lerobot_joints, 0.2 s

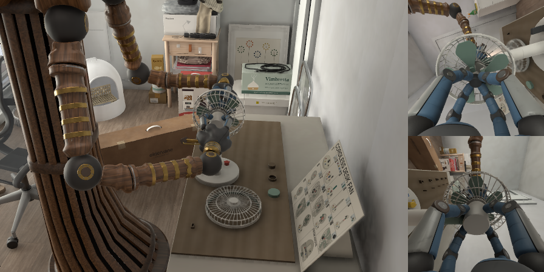R joints 80 36 -111 98 126 -58 -50, 525 -9 1057, 1 100 -2, 73 1 69, 50, tips 0 -34 178, 35 0 178, 0 36 177, -35 0 178. L joints 92 19 -92 92 109 -91 -61, 528 115 1057, -2 -100 0, -47 1 -88, 23, tips 0 21 179, 22 0 178, 0 -22 179, -21 0 178. Torso joints 534. Base. Camera 623 -1470 1886, -9 85 -52, 99 10 0
{"right_j1.pos": 80.3, "right_j2.pos": 36.4, "right_j3.pos": -111.2, "right_j4.pos": 97.8, "right_j5.pos": 126.0, "right_j6.pos": -58.3, "right_j7.pos": -49.7, "right_grip.pos": 26, "right_thumb_x.pos": 0.0, "right_thumb_y.pos": -33.6, "right_thumb_z.pos": 178.0, "right_index_x.pos": 35.1, "right_index_y.pos": 0.1, "right_index_z.pos": 177.8, "right_middle_x.pos": -0.1, "right_middle_y.pos": 36.0, "right_middle_z.pos": 177.3, "right_ring_x.pos": -34.6, "right_ring_y.pos": 0.5, "right_ring_z.pos": 177.6, "left_j1.pos": 91.5, "left_j2.pos": 19.3, "left_j3.pos": -91.6, "left_j4.pos": 92.0, "left_j5.pos": 109.3, "left_j6.pos": -90.6, "left_j7.pos": -60.5, "left_grip.pos": 12, "left_thumb_x.pos": 0.0, "left_thumb_y.pos": 20.6, "left_thumb_z.pos": 178.6, "left_index_x.pos": 22.0, "left_index_y.pos": 0.1, "left_index_z.pos": 177.9, "left_middle_x.pos": 0.0, "left_middle_y.pos": -21.9, "left_middle_z.pos": 178.8, "left_ring_x.pos": -20.6, "left_ring_y.pos": -0.1, "left_ring_z.pos": 178.2, "t1.pos": 533.7, "forward.pos": 0.0, "left.pos": 0.0, "turn_left.pos": 0.0}

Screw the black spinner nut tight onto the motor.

{"right_j1.pos": 80.3, "right_j2.pos": 36.4, "right_j3.pos": -111.2, "right_j4.pos": 97.7, "right_j5.pos": 126.0, "right_j6.pos": -58.3, "right_j7.pos": -49.6, "right_grip.pos": 18, "right_thumb_x.pos": 1.0, "right_thumb_y.pos": 0.4, "right_thumb_z.pos": 157.1, "right_index_x.pos": -11.9, "right_index_y.pos": -2.8, "right_index_z.pos": 146.8, "right_middle_x.pos": 1.9, "right_middle_y.pos": -6.0, "right_middle_z.pos": 151.3, "right_ring_x.pos": 5.4, "right_ring_y.pos": -5.4, "right_ring_z.pos": 153.6, "left_j1.pos": 91.4, "left_j2.pos": 17.4, "left_j3.pos": -89.6, "left_j4.pos": 91.9, "left_j5.pos": 107.6, "left_j6.pos": -92.6, "left_j7.pos": -83.6, "left_grip.pos": 4, "left_thumb_x.pos": 0.0, "left_thumb_y.pos": -4.2, "left_thumb_z.pos": 163.1, "left_index_x.pos": -11.0, "left_index_y.pos": 0.6, "left_index_z.pos": 155.9, "left_middle_x.pos": 0.0, "left_middle_y.pos": 14.2, "left_middle_z.pos": 154.2, "left_ring_x.pos": 12.3, "left_ring_y.pos": 0.0, "left_ring_z.pos": 155.4, "t1.pos": 533.9, "forward.pos": 0.0, "left.pos": 0.0, "turn_left.pos": 0.0}
